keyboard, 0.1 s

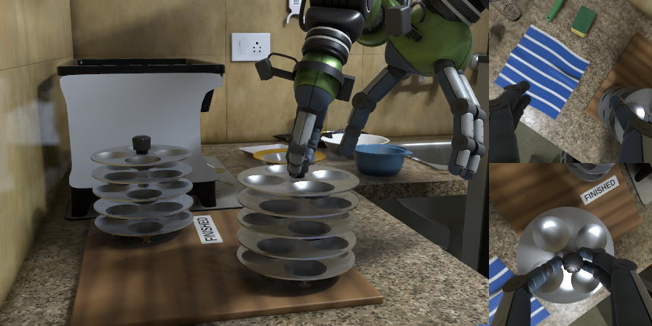R 74 159 735, -18 95 24, 24 -19 95, 24, tips 0 -20 144, 12 20 146, -12 22 146. L 162 110 551, -25 94 -23, -66 1 75, 120, tips 0 69 145, 12 -68 147, -12 -68 147. Camera 1188, 0 22 98, 100 0 0

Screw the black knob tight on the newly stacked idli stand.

R> d1 r1 w1 q12 z7 thumb 0 -2 0 index 0 2 0 middle 0 2 0
